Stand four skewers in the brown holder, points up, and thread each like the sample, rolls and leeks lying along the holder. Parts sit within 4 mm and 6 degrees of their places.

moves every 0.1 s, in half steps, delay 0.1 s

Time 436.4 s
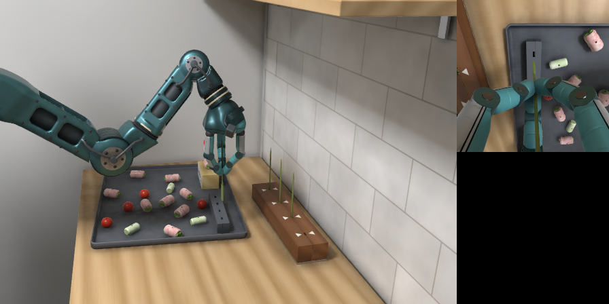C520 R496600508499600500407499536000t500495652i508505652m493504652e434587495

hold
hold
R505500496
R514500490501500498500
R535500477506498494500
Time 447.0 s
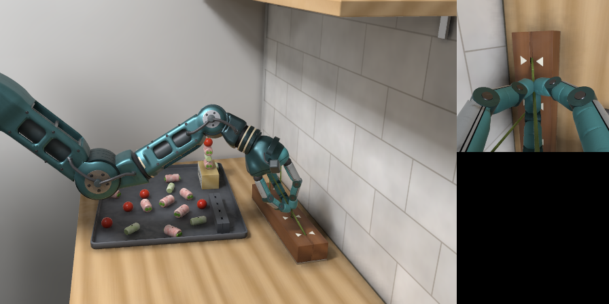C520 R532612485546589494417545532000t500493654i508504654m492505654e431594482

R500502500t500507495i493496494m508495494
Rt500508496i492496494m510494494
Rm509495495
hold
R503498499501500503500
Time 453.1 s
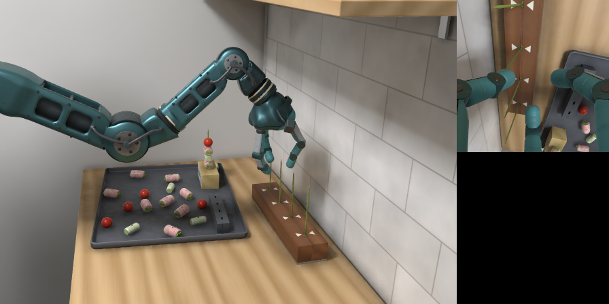C520 R523593501513599511402511518045t500469653i527515652m473516653e445576486

R397504592506480502500
R398502590506480502500
R398502590507480500500
R398502593507480500500
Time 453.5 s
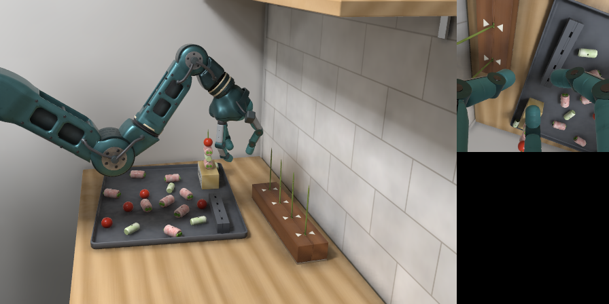C520 R501593520512598517401512504045t500469653i527515652m473516653e435587494

R398502593507480500500
R400502591507480500500
R398502590507480500500
R398502590507480500500
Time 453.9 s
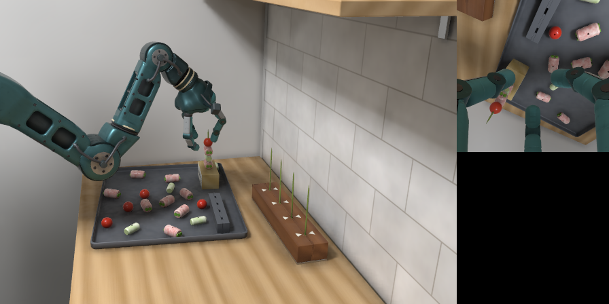C520 R479593540511597524401514491045t500469653i527515652m473516653e423593503

R398504590507480500500
R400516591507480500500
R401534590507480500500
R401562590507480500500
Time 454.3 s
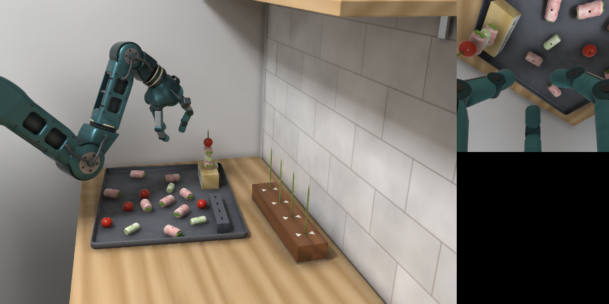C520 R458594560508595530404515477045t500469653i527515652m473516653e411597511

R403586586507480500500
R415596575507484500500
R432590561507488500500
R457566539506492499500
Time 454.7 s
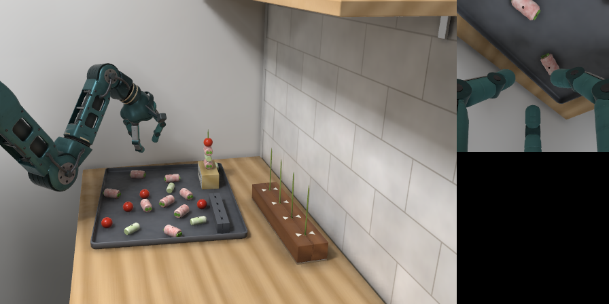C520 R437610578504594535408517465045t500469653i527515652m473516653e395605509

R479538520503494499500
R494516506
hold
hold
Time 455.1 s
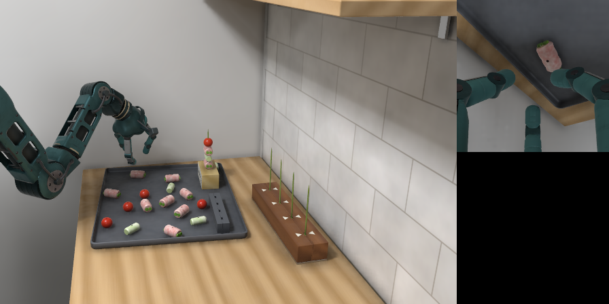C520 R431620584503593537410518461045t500469653i527515652m473516653e391607506

hold
hold
R501508498
R504520498501502498500
R505530496501504498500
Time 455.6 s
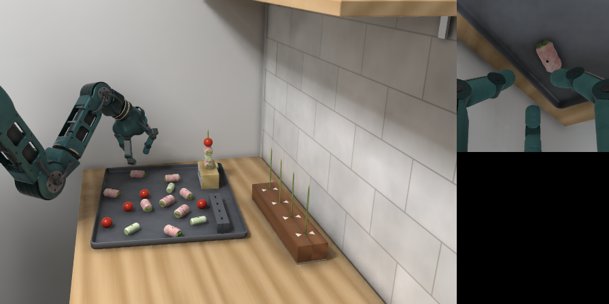C520 R431621584503593537410518461045t500469653i527515652m473516653e390608506

R505536496500504500500
R504538498
R504538498501502498500
R501532498
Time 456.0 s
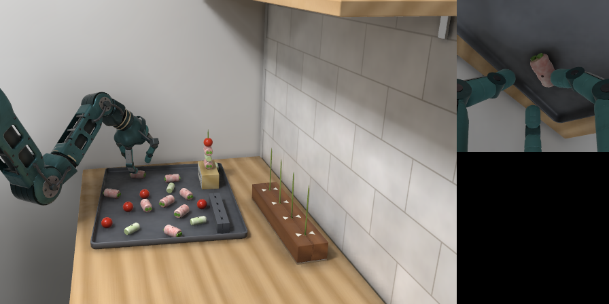C520 R432628583504593537409518463045t500469653i527515652m473516653e389609503

R500522500t500504500i498499500m503498500
R501514498t500509500i493496500m508496500
R501508498t500513500i490494500m511494500
Rt500512500i490494500m511494500
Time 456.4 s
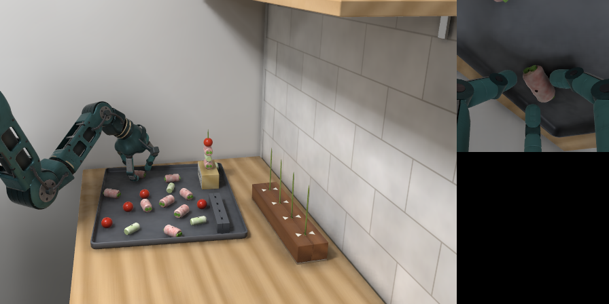C520 R432633583505593537409519464039t500473653i525514652m475514653e388611500

Rt500502499i497498499m505497499
Rt500503497i495497497m504498497
Rt500505496i491495495m507496495
Rt500508496i488493494m509495494
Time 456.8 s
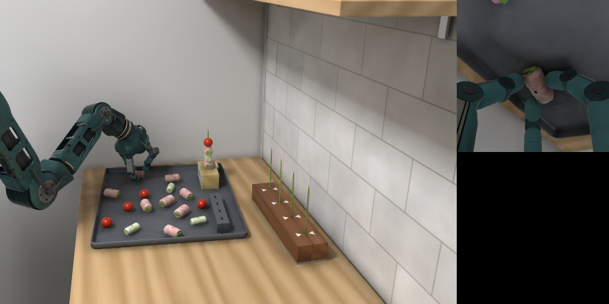C520 R432634583505593538409519464026t500480652i521512653m482510652e388611500

hold
R501494498t500506498m507496497
R507484493500502500500
R525460481502508501500
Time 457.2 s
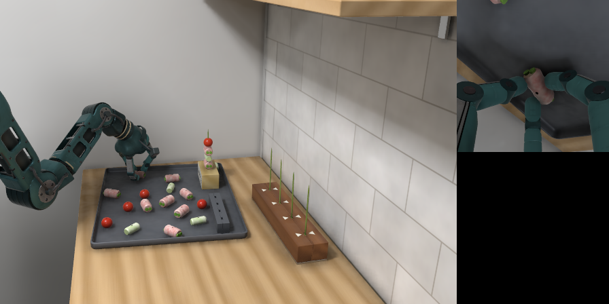C520 R432633582505593537409519464020t500485650i520512652m486508650e388611500

R546432461500514500500
R568410442500520500500
R586400426499526502500
R595396417499530502500
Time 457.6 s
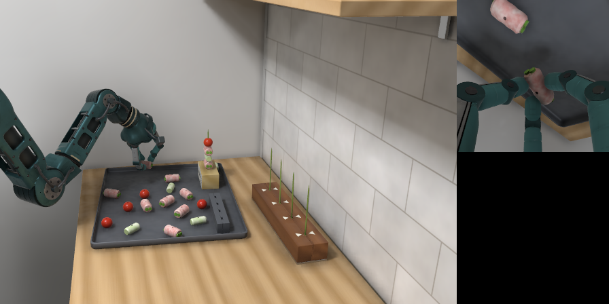C520 R442620575508592537406520473018t500486650i520512652m487508650e393609502

R599396415498530499500
R600398413498530499500
R600404413498532499500
R600424413498532499500
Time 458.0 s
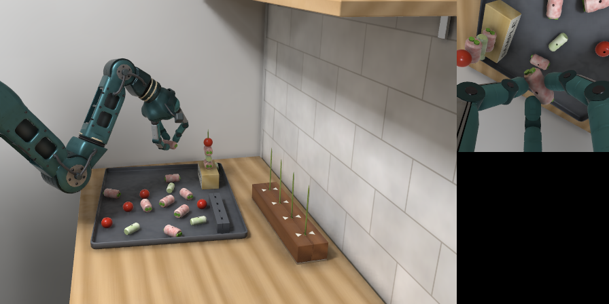C520 R462598557516592535402519494018t500486650i520511652m487507650e408601506

R599454415499530502500
R599480415499530502500
R599492415498530499500
R599498415499532497500
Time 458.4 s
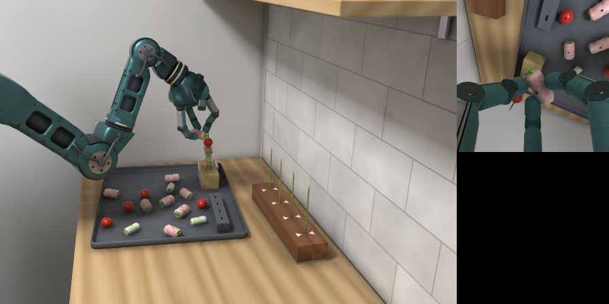C520 R484587538522593530403518516018t500486650i520511652m487507650e424593504

R599500415499532497500
R599500415499530497500
R599500415498530499500
R599500415498532499500
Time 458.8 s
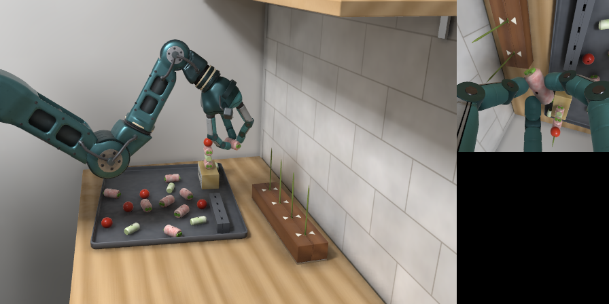C520 R505587519529593524409519537018t500486650i520511652m487507650e433588495

R599498415499532497500
R598500416499530497500
R598500416499530497500
R590500423499528497500
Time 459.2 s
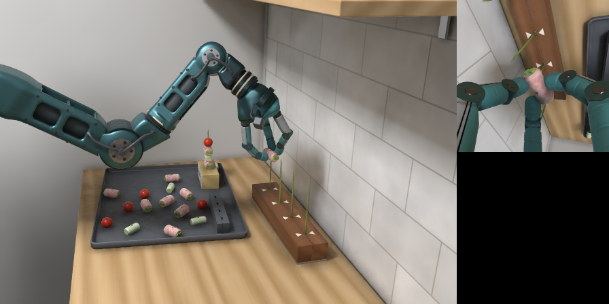C520 R526587501533593516420519557018t500486650i520511652m487507650e443578488

R577504436499524497500
R556510453499518497500
R531518475499510497500
R514518493499504497500
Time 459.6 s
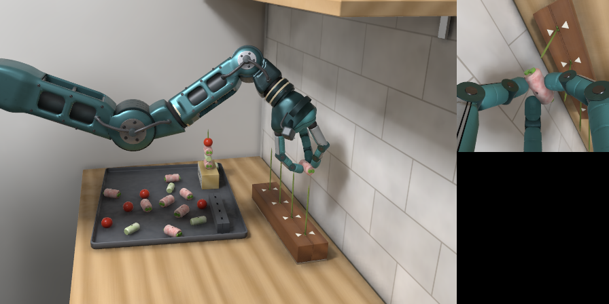C520 R543588486536593510431519570018t500486650i520511652m487507650e451566483

R504512501
hold
hold
hold
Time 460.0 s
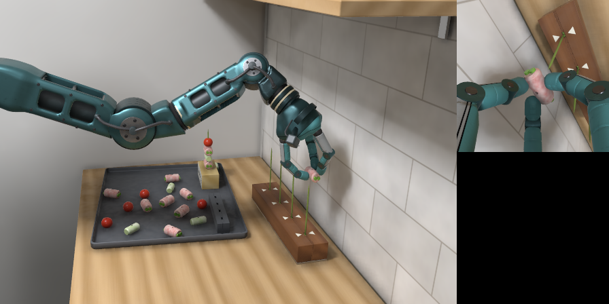C520 R545591485537592509433520571018t500486650i520511652m487507650e451566482

R497500498498504499500
R494502494496506499500
R493504493494508498500
R493506493496508499500
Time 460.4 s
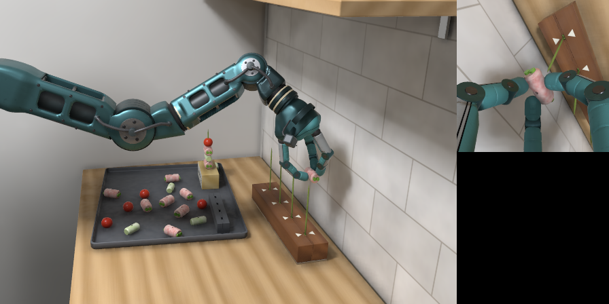C520 R544591484538592506435522573018t500486650i520511652m487507650e451567483

R493508496497504501500
R498508499
R500510500
R500508500
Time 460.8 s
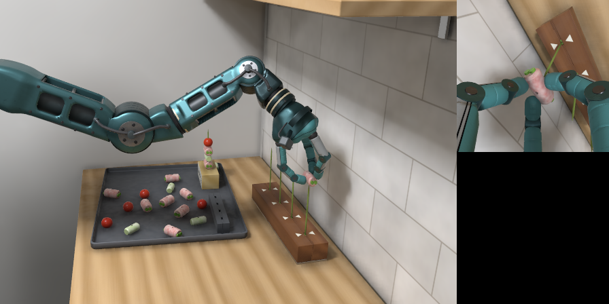C520 R543593483538592503437523574018t500486650i520511652m487507650e450569483

R500506500
hold
hold
R500500500
R500496500
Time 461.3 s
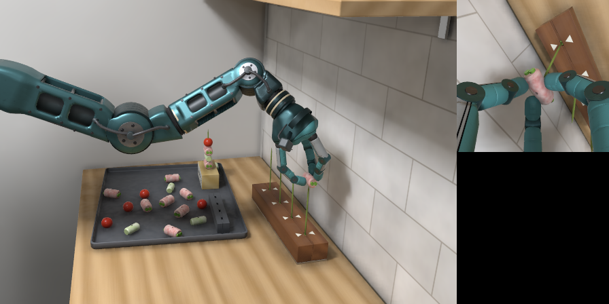C520 R543594483538592503437523574018t500486650i520511652m487507650e450569483

R500488500
R500480500
R500482500
R500488500
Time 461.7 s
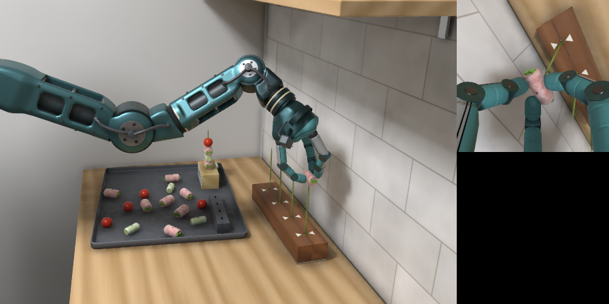C520 R543592483538592504437523574018t500486650i520511652m487507650e450568483

hold
hold
hold
R503498502499502502500
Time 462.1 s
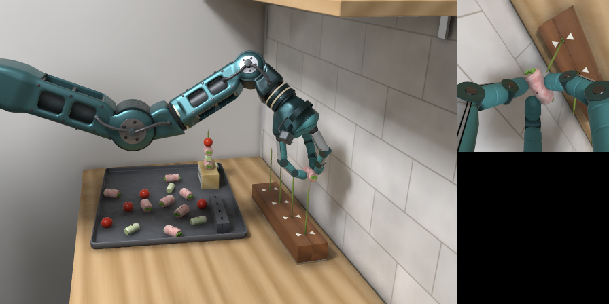C520 R543590483538592504437523574018t500486650i520511652m487507650e450567483

R507496504497502501500
R508496506
R508498506497500501500
R505500503
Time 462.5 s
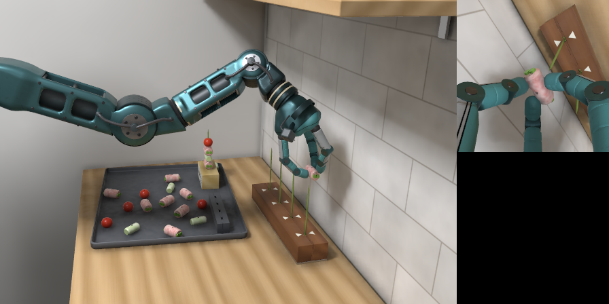C520 R544590484538593502437524574018t500486650i520511652m487507650e451565484

hold
hold
hold
R497504498
R493510496
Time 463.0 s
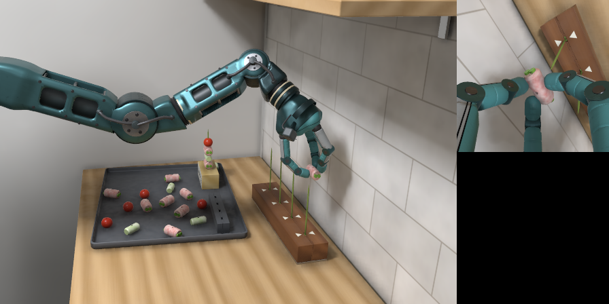C520 R545590484537593501437524574018t500486650i520511652m487507650e452564485

R490512493
R490512493501500498500
R495510497
R499510497
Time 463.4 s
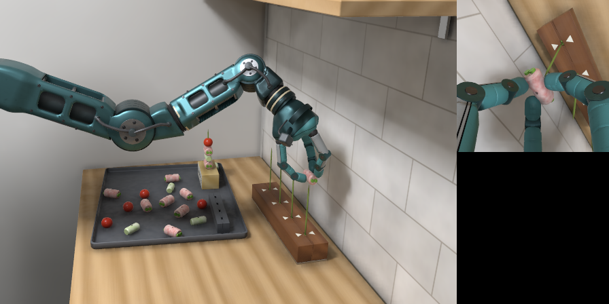C520 R543592483538592502437524574018t500486650i520511652m487507650e450568484

R500508500
R500510500
hold
hold
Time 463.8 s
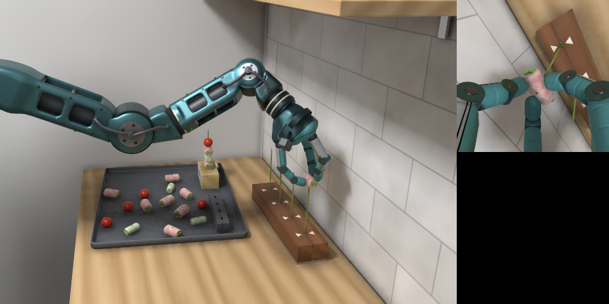C520 R543594483538592502437524574018t500486650i520511652m487507650e449569484

hold
R498508499
R500522500
R500544500
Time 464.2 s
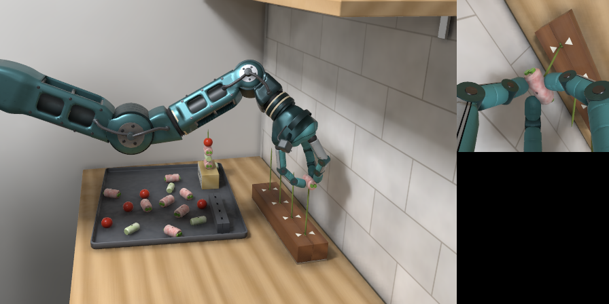C520 R543595483538592502437524574018t500486650i520511652m487507650e449569484

R500564500
R500574500
R500574500
R500572500
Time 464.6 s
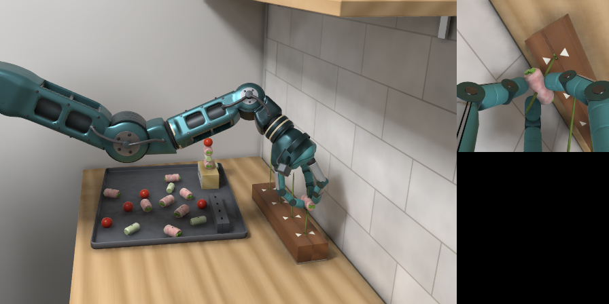C520 R543609483538593502437524574018t500486650i520511652m487507650e447574483

R500568500
R499552502
R500532500
R500516500t500498500i493496497m500500499
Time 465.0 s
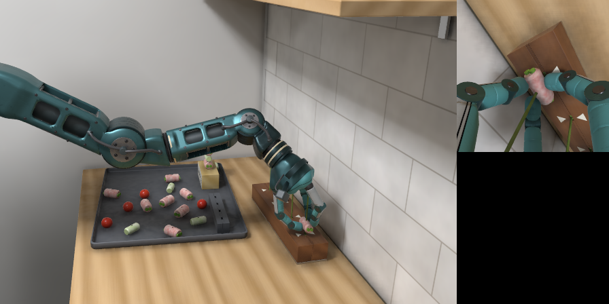C520 R543621483538592502437524574018t500486650i520511652m487507650e445577483

R500508500t500491502i501500500m493504502
R500502500t500486502i506503500m488507503
Rt500486502i507504501m487507503
Rt500492501
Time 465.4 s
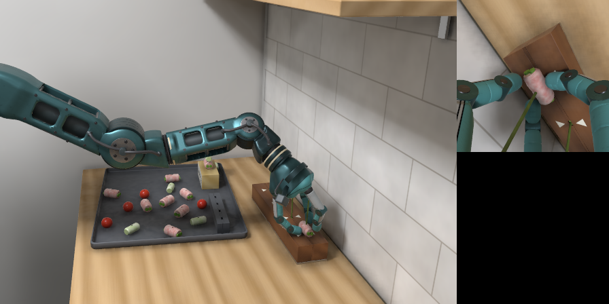C520 R543623483538592502437524574033t500475652i522513652m480512652e445577483

Rm496502500
Ri501500500
hold
hold
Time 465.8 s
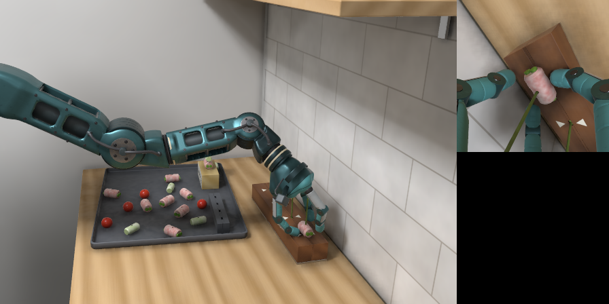C520 R543623483538592502437524574044t500470653i526515653m474515652e445577483

R500490500e502488501
R500474500e502472501
R500458500e502458501
R498450499e502454501
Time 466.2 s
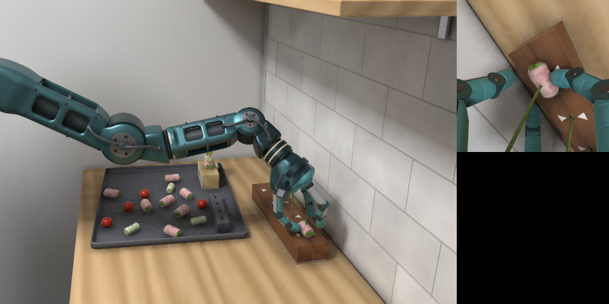C520 R543619483538592502437524574044t500470653i526515653m474515652e445575483

R498448499e502452501
R500456500e500454500
R500468500e500462500
hold
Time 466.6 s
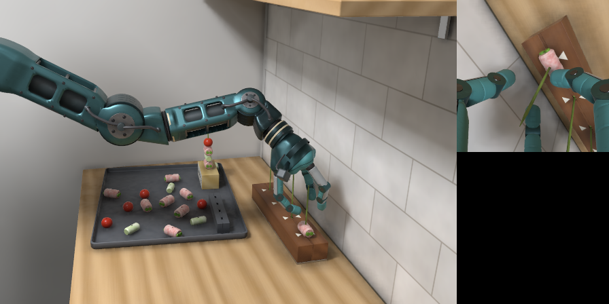C520 R543609483538592502437524574044t500470653i526515653m474515652e445565483

R500498500
hold
hold
hold
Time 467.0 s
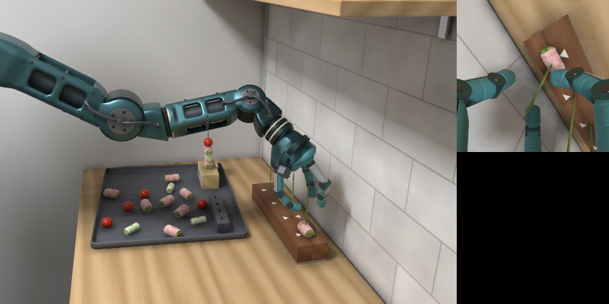C520 R543608483538592502437524574044t500470653i526515653m474515652e445562483

R500490500
R497478501
R489452502
R477430506499500502500t500502500i498499500m502499501
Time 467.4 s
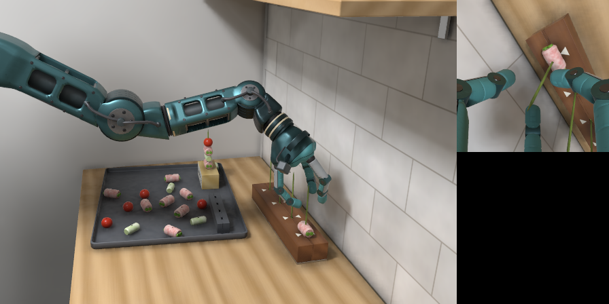C520 R543605483538592502438524574044t500470653i526515653m474515652e445562483

R450424510498498506500t500504499i496498499m503498499
R422434515497496508500t500507498i492495497m507496498
R397460520496494509500t500501500i499500500m501500500
R383484523495492511500
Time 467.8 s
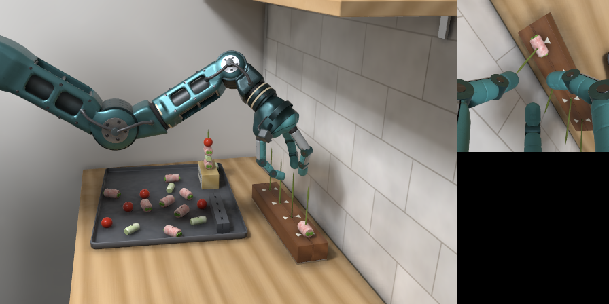C520 R530590485535594501435524573033t500475651i521512651m478513651e441567484

R376498523494492513500
R375500524494492513500
R375502524495492514500
R375504524495494514500
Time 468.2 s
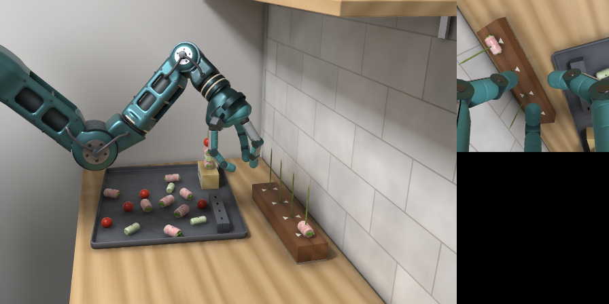C520 R500589491528596499429521567038t500473652i524514652m476514652e426582488

R375518524495494514500
R375536524494494513500
R376564523494492513500
R376584523495492514500
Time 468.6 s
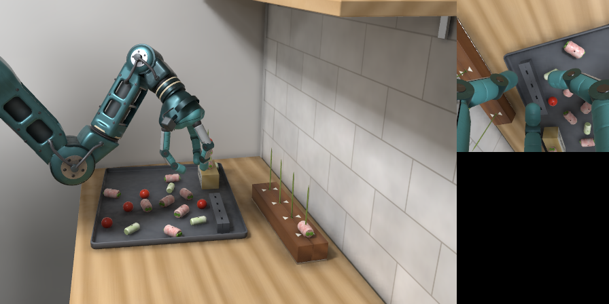C520 R477594495521598497425518563038t500472652i524514652m476514652e415589489

R376596523495494514500
R379596522494494513500
R398592518495494511500
R421584514497496508500
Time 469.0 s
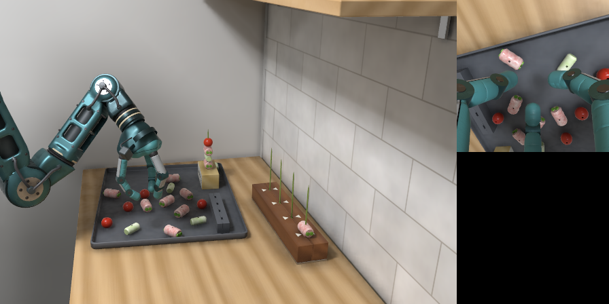C520 R451614500513599494420514559038t500472652i524514652m476514652e391600483

R451560508498498506500
R475532505501498503500
R493512503
R499504502
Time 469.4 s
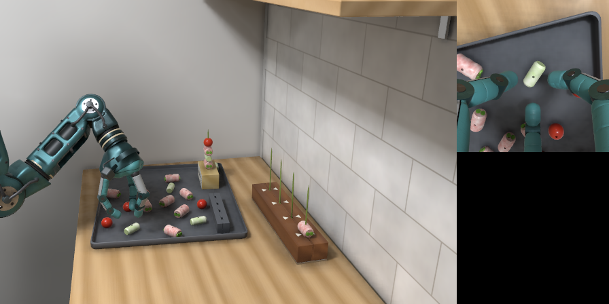C520 R441625502511599493419513557038t500472652i524514652m476514652e380602476

hold
R500500500
R500502500
R500508500
R499518502499500502500
R499530504
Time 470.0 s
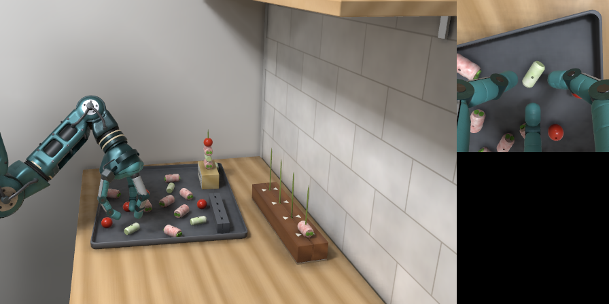C520 R441626502510599493419512557038t500472652i524514652m476514652e379602475

R499538504
R498536503
R499528502t500503500i498499500m502499500
R500518500t500508500i493496500m507496500
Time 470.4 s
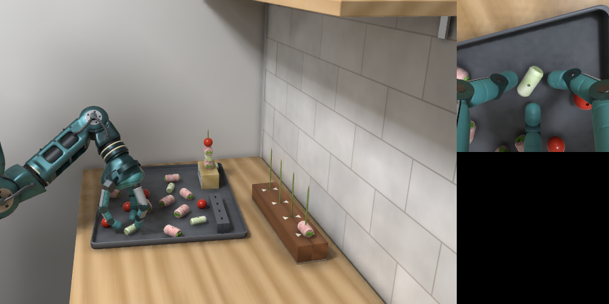C520 R441633503509599493419512557038t500472652i524514652m476514652e378602474

R501508498t500512500i490494500m510494500
Rt500512500i490494500m510494500
R500500500t500501499i499499499m501499499
Rt500503497i497498497m503498497
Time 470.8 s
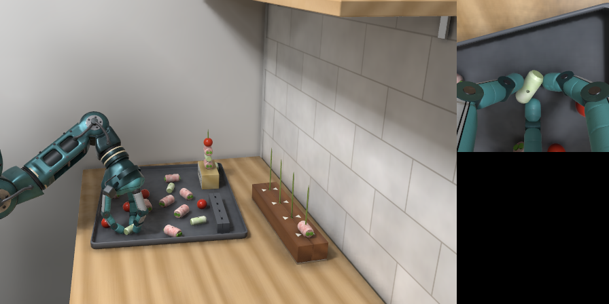C520 R441635503510599493419512557024t500480654i518510654m482510654e377602473

hold
Rt500507498i494496498m506496498
R502490501503502499500
R507478504508506496500
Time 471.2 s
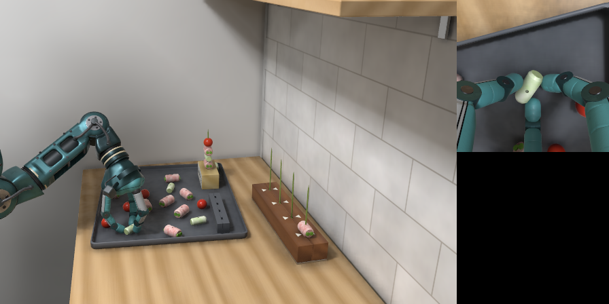C520 R441636503510599493419512557023t500479653i517510652m483510652e377602473

R518450510519516489500
R529424515532526481500
R540410520545536473500
R548406525553544468500
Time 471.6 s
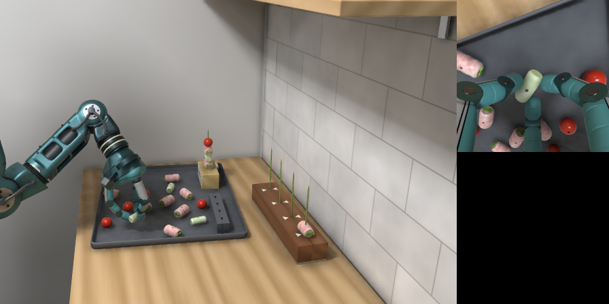C520 R445626505518598505427509567021t500479654i515509652m485509652e379602475

R551402525557548469500
R551404528560548468500
R553414526562548469500
R553428526562546472500
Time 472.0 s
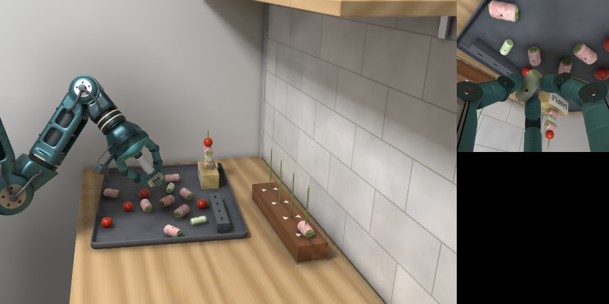C520 R456605511546582533454490588021t500479654i515509652m485509652e384601478

R552454523562546472500
R550480522564548473500
R549496521564548476500
R550502519566548477500
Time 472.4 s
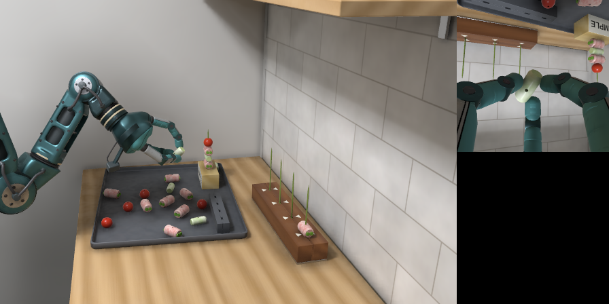C520 R468593516574551543480455587021t500479654i515509652m485509652e384601478

R551504518567548480500
R550506515568546481500
R551504510567546483500
R550504508568548485500
